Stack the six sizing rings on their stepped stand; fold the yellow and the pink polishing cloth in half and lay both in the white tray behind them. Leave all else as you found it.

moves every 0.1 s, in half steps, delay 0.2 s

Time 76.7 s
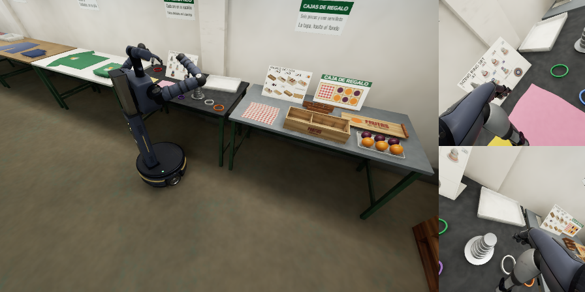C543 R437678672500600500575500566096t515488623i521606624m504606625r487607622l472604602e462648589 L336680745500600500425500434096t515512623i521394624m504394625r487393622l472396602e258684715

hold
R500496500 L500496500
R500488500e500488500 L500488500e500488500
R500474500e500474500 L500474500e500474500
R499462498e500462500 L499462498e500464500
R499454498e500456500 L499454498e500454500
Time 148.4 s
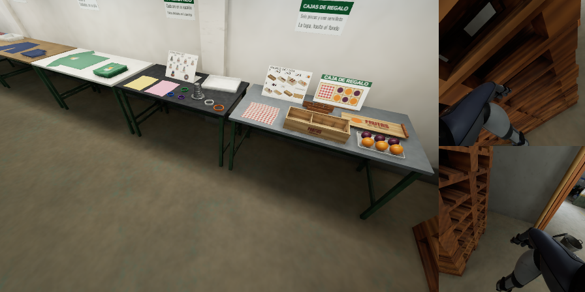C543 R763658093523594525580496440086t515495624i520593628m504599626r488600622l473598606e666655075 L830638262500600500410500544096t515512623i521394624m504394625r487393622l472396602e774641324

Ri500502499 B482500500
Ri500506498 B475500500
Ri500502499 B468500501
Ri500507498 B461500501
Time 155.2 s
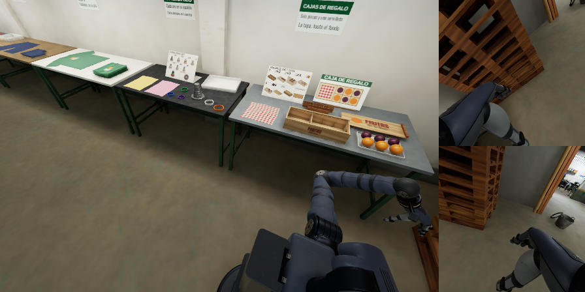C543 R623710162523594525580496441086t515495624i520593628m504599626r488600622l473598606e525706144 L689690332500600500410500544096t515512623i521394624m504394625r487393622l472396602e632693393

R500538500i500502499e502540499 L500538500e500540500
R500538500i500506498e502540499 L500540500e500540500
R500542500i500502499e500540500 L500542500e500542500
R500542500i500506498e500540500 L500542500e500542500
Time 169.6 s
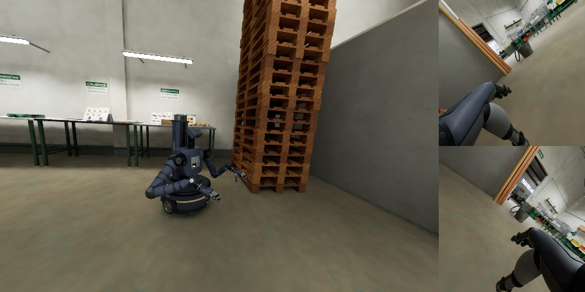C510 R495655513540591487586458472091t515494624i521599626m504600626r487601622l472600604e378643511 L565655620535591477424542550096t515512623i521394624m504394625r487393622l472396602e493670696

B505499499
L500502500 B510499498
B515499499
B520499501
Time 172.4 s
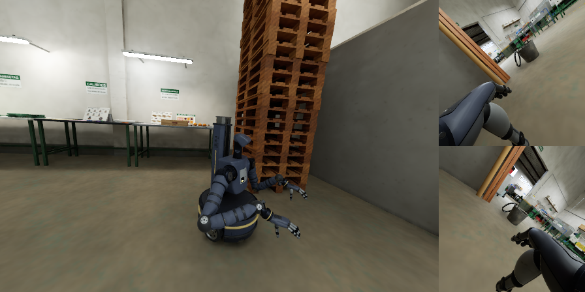C510 R608654435540591486586458470091t515494624i521599626m504600626r488601622l472600604e491644435 L679655540535591476425542551096t515512623i521394624m504394625r487393622l472396602e609670617

B576500499
B575500499
B573500500
B572500500
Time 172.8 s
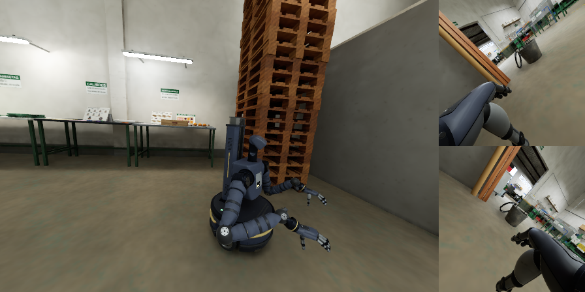C510 R638654414540591486586458470091t515494624i521599626m504600626r488601622l472600604e525644412 L709655519535591476425542551096t515512623i521394624m504394625r487393622l472396602e643670594

B570500500
B569500500
B566500500
B564500499
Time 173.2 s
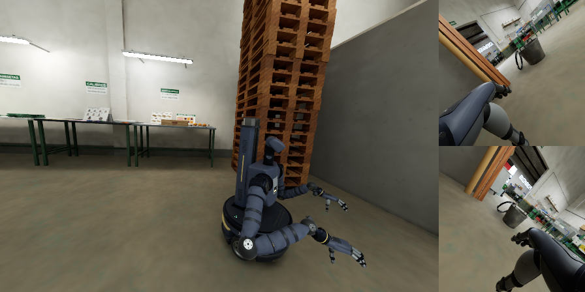C510 R660655399540591486586458470091t515494624i521599626m504600626r488601622l472600604e543644399 L732655504535591476425542551096t515512623i521394624m504394625r487393622l472396602e661670581

B561500499
B558500500
B555500500
B552500500
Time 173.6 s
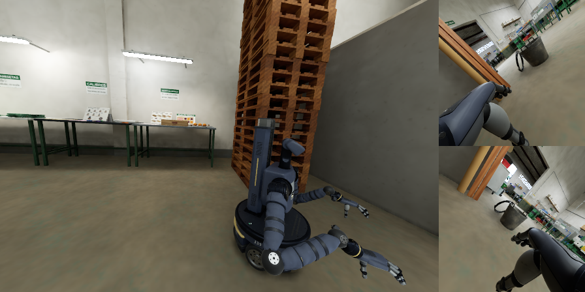C510 R683655383540591486586458470091t515494624i521599626m504600626r488601622l472600604e566644384 L754655489535591476425542551096t515512623i521394624m504394625r487393622l472396602e684670566

B548500500
B544500500
B541500500
B537500500
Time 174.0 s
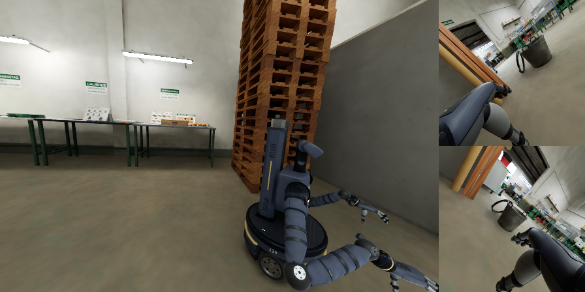C510 R703654369540591486586458470091t515494624i521599626m504600626r488601622l472600604e588644368 L775655475535591476425542551096t515512623i521394624m504394625r487393622l472396602e707670551

B533500500
B528500500
B524500500
B520500499
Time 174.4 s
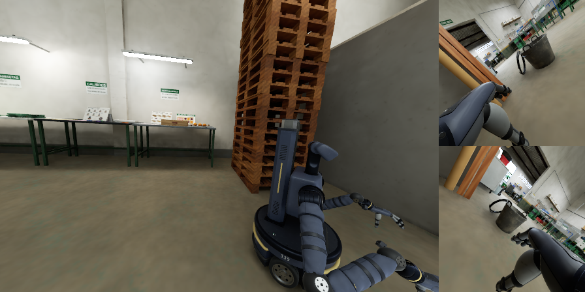C510 R714654362540591486586458470091t515494624i521599626m504600626r488601622l472600604e598644362 L786655467535591476425542551096t515512623i521394624m504394625r487393622l472396602e716670544

B515500499
B511500500
B506500500
B503500500
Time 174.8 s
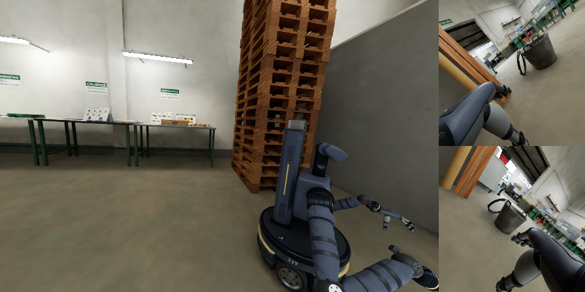C510 R722655357540591486586458470091t515494624i521599626m504600626r488601622l472600604e605644357 L794655462535591476425542551096t515512623i521394624m504394625r487393622l472396602e723670539

B503500504
B508500511
B514500520
B519501528
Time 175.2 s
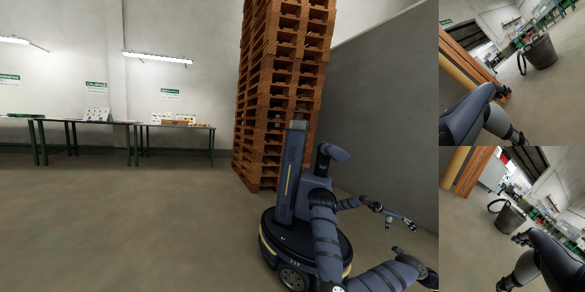C510 R725654356540591486586458471091t515494624i521599626m504600626r488601622l472600604e609644355 L796655462535591477425542550096t515512623i521394624m504394625r487393622l472396602e725670539

R502500500 L500500502 B524501535
B529501540
B534502546
R500500500500498500500 B538502553
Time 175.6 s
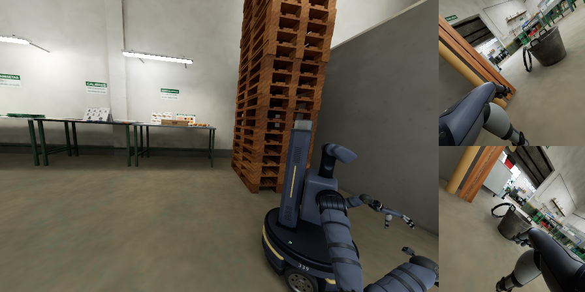C510 R743654358541591490588458478091t515494624i521599626m504600626r487601622l472600604e630644346 L804654470537591480421542544096t515512623i521394624m504394625r487393622l472396602e727670541

B541502558
R500500500 B545503562
R502500502 L500500502 B549503568
R502500502 B552504571
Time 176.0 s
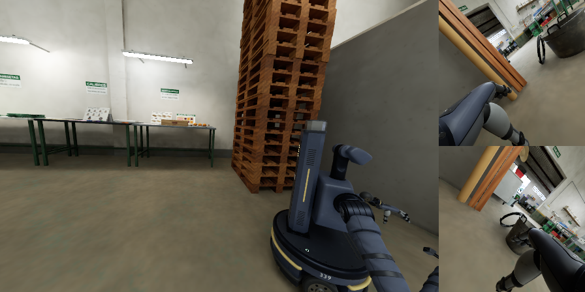C510 R770654365542591496590458491091t515494624i521599626m504600626r488601622l472600604e656643338 L815654484540591485415542533096t515512623i521394624m504394625r487393622l472396602e729670543

B554504575
L500502502500498500500 B557504578
B559505580
B560505584
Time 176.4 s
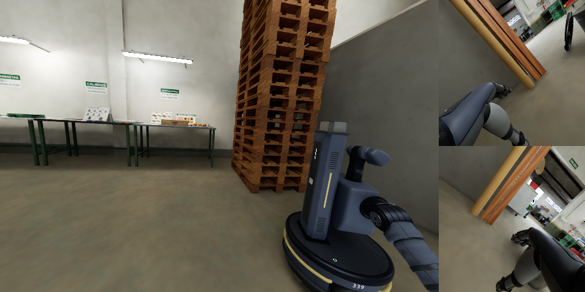C510 R810654384542591505590458511091t515494624i521599626m504600626r488601622l472600604e705644333 L829654510542591494410542514096t515512623i521394624m504394625r487393622l472396602e732670549

L500500500 B561505584
B561505583
B561505585
B561505584
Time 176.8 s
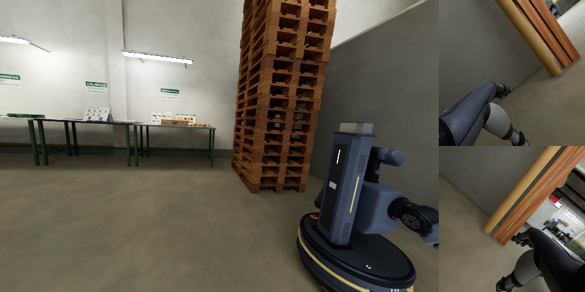C510 R851654415539591515585458532091t515494624i521599626m504600626r488601622l472600604e761644340 L838655542542591505410542491096t515512623i521394624m504394625r487393622l472396602e734670555

B560505583
B559505581
B557505579
B555505575
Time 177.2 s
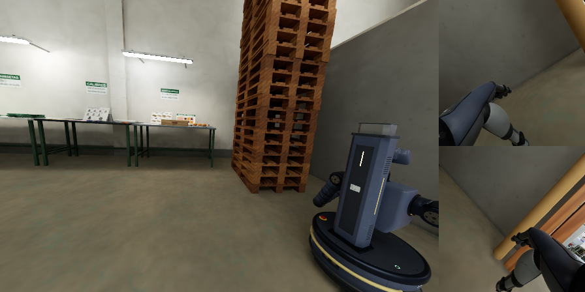C510 R883655456534591525574458553091t515494624i521599626m504600626r488601622l472600604e815644361 L839655575539591515415542468096t515512623i521394624m504394625r487393622l472396602e735670563

B552504571
B549504566
B546504563
B543503558
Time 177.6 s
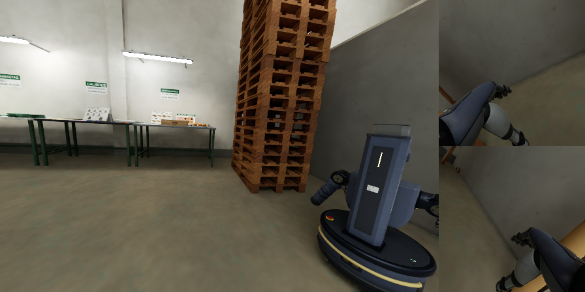C510 R903654499528591532560458568091t515494624i521599626m504600626r488601622l472600604e859644391 L832655605535591524425542449096t515512623i521394624m504394625r487393622l472396602e734670569

B538503551
L502498498 B534503546
B530502539
R500500498 B525502530
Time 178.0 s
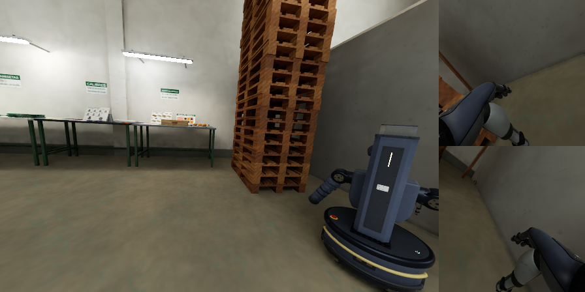C510 R911655536521591536546458578091t515494624i521599626m504600626r487601622l472600604e887644422 L822655627530591530435542437096t515512623i521394624m504394625r487393622l472396602e732670574

L500500500 B520502523
B515501517
R502500498 L502500500500502500500 B510501510
B504501505
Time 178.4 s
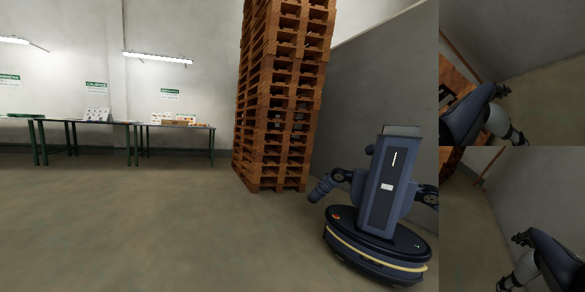C510 R912654558517591539537458583091t515494624i521599626m504600626r488601622l472600604e901643442 L814655639527591533443542430096t515512623i521394624m504394625r487393622l472396602e730670577

hold
hold
hold
hold
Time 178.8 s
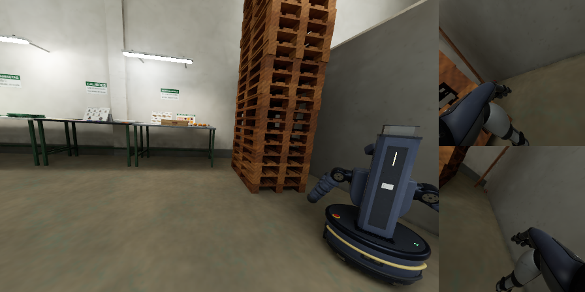C510 R913654562517591539536458583091t515494624i521599626m504600626r488601622l472600604e903643445 L813655642527591533443542430096t515512623i521394624m504394625r487393622l472396602e731670578

hold
hold
hold
hold
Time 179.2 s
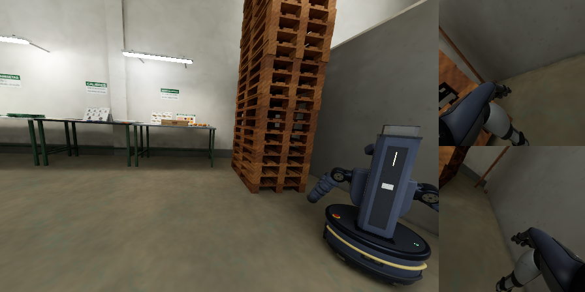C510 R913654562517591539536458583091t515494624i521599626m504600626r488601622l472600604e903643446 L813655642526591533443542429096t515512623i521394624m504394625r487393622l472396602e731670578

hold
B500500502
B501500505
B503500511
B504500517
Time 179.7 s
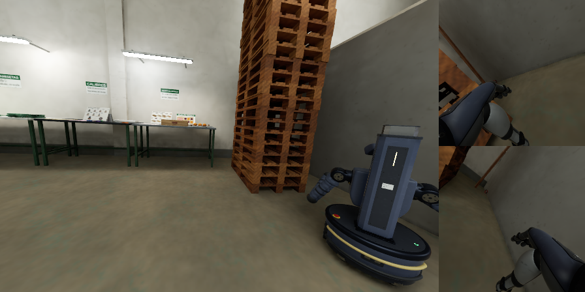C510 R912654563516591539536458583091t515494624i521599626m504600626r488601622l472600604e904643446 L812655642526591533443542429096t515512623i521394624m504394625r487393622l472396602e730670578

B505500521
B505500526
R500500502 L498500500 B506500531
B508500537
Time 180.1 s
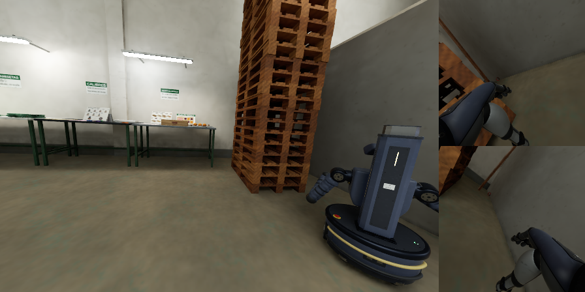C510 R909654572514591540531458585091t515494624i521599626m504600626r487601622l472600604e908643456 L805655645524591535448542426096t515512623i521394624m504394625r487393622l472396602e726670575

B509500542
B510500546
B510500550
B511501555
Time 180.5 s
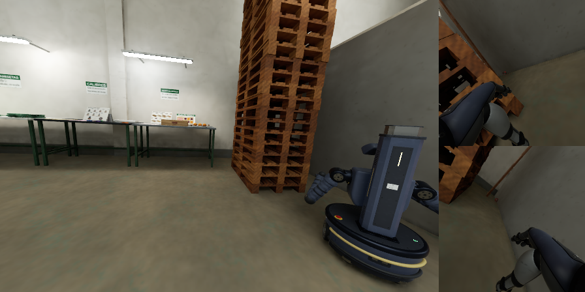C510 R903654586510591541522458588091t515494624i521599626m504600626r488601622l472600604e913643470 L792655648521591537455542421096t515512623i521394624m504394625r487393622l472396602e721670572

R498500500 L498500500 B512501559
B513501563
B514501566
B515501570
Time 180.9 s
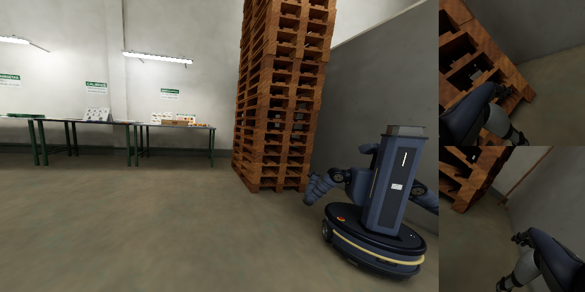C510 R890654608503591542507458590091t515494624i521599626m504600626r488601622l472600604e918643495 L769655651514591540469542415096t515512623i521394624m504394625r487393622l472396602e712670564

B515501573
B515501576
B516501579
B517502582
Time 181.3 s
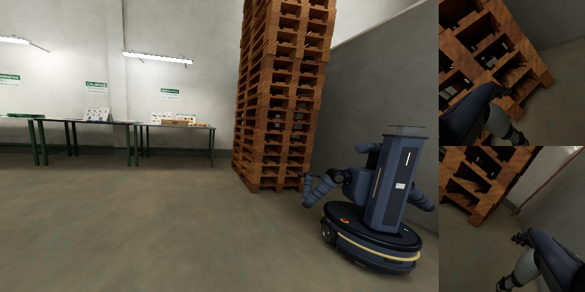C510 R868655632494591542488458590091t515494624i521599626m504600626r488601622l472600604e919644528 L741655650506591542487542410096t515512623i521394624m504394625r487393622l472396602e703670552

B517502584
R498498500 B517502584
B517502584
L498500500 B518502586
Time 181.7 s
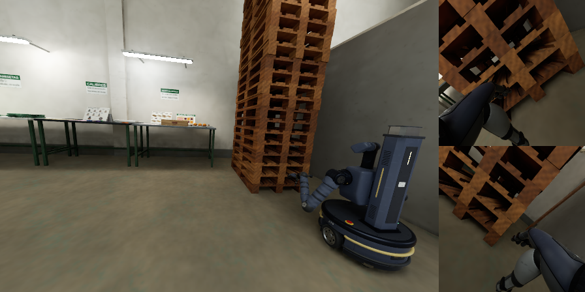C510 R836655654484591539467458584091t515494624i521599626m504600626r488601622l472600604e912644566 L709655640496591542510542410096t515512623i521394624m504394625r487393622l472396602e696670537

R500500500 B518502587
B518502587
B517502587
B517502586
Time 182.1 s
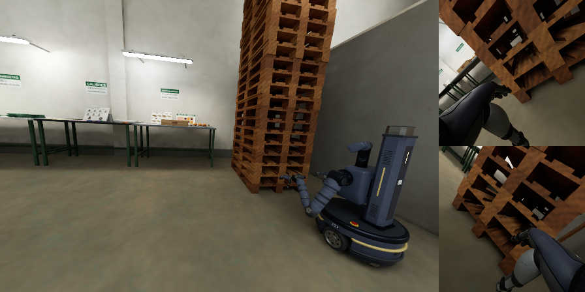C510 R798654669475591534446458573091t515494624i521599626m504600626r488601622l472600604e894644602 L679655622485591539532542415096t515512623i521394624m504394625r487393622l472396602e693670519

B517502585
B517502584
B517502583
B517502581
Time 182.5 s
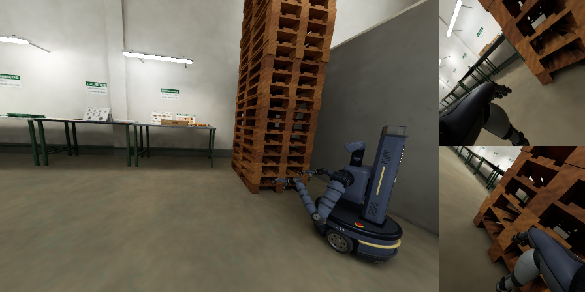C510 R753654672466591525428458554091t515494624i521599626m504600626r487601622l472600604e860644639 L652655594474591533555542428096t515512623i521394624m504394625r487393622l472396602e696670496

B516502579
B515502576
B515502573
B514502570
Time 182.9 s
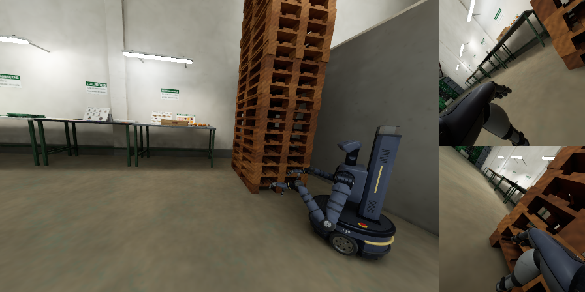C510 R719654666462591517418458538091t515494624i521599626m504600626r488601622l472600604e835644655 L638655568468591527569542442096t515512623i521394624m504394625r487393622l472396602e700670484

B513502566
B512502563
R500500502 L500500502 B512502559
B511502555
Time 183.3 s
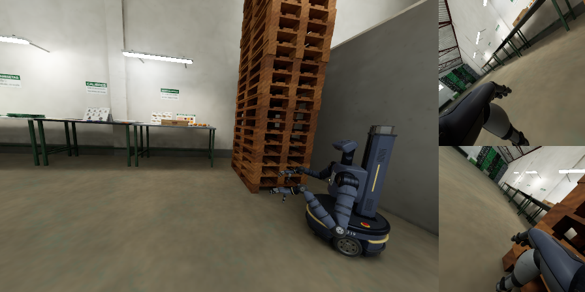C510 R688654654459591509411458519091t515494624i521599626m504600626r488601622l472600604e804644667 L630655540463591520580542458096t515512623i521394624m504394625r487393622l472396602e709670472

B510502550
B509502546
R502500500 B509502542
B508502537
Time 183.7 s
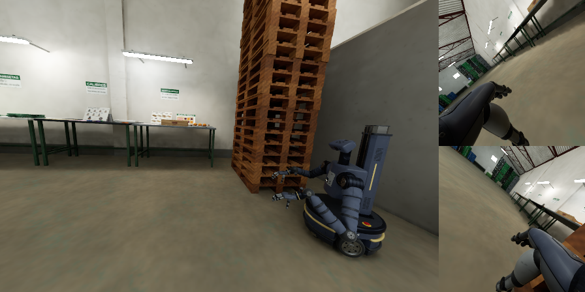C510 R666654639458591502409458504091t515494624i521599626m504600626r488601622l472600604e778644672 L628655518460591513586542472096t515512623i521394624m504394625r487393622l472396602e717670463

B506502532
L500500502 B504502527
B504502523
B503502518
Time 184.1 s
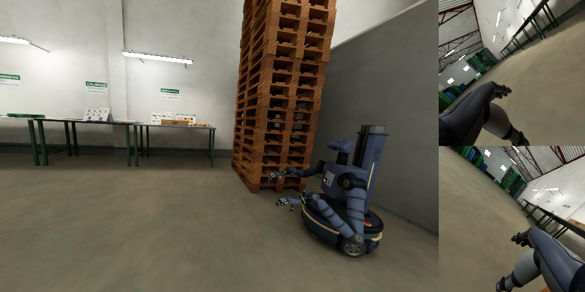C510 R652654626458591496410458493091t515494624i521599626m504600626r488601622l472600604e757643673 L628655501458591508589542483096t515512623i521394624m504394625r487393622l472396602e724670458

R502500502 L500500502 B502502513
B500502508
B498502504
B493502502
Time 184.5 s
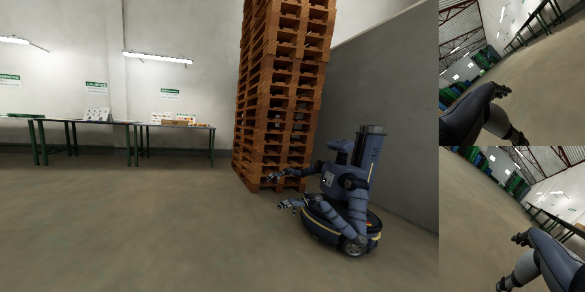C510 R647654622458591495410458489091t515494624i521599626m504600626r488601622l472600604e752643673 L629655496458591506590542487096t515512623i521394624m504394625r487393622l472396602e726670457

B486502503
R500498500 B479502506
B473501510
B466501512
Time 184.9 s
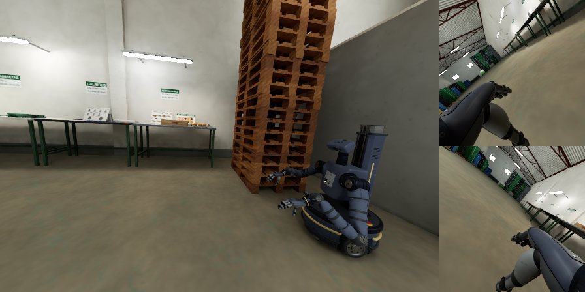C510 R650655623458591495410458490091t515494624i521599626m504600626r487601622l472600604e756643673 L631655497458591507590542486096t515512623i521394624m504394625r487393622l472396602e727670457

B460501512
B454500512
B449500512
B444499511
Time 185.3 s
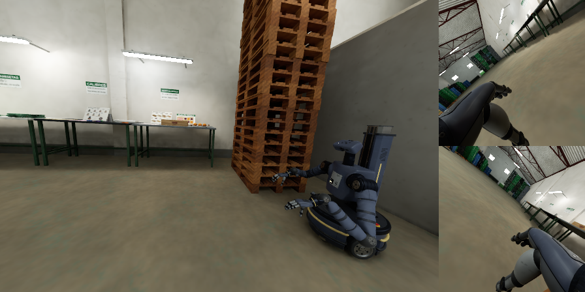C510 R664654621458591495410458490091t515494624i521599626m504600626r488601622l472600604e770643671 L644655495458591507589542485096t515512623i521394624m504394625r487393622l472396602e740670455

B440499510
B436499509
B433498507
B430498507
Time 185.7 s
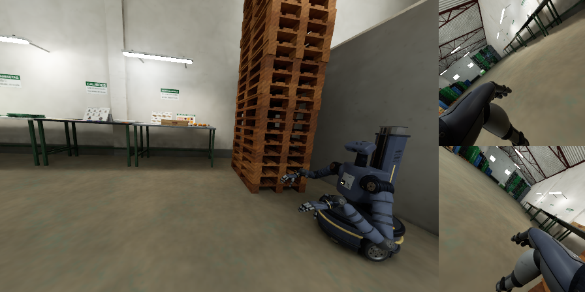C510 R686654616458591495410458489091t515494624i521599626m504600626r488601622l472600604e792643667 L667655490458591506590542486096t515512623i521394624m504394625r487393622l472396602e764670451

B428498505
B426498502
B426498502
B426498500
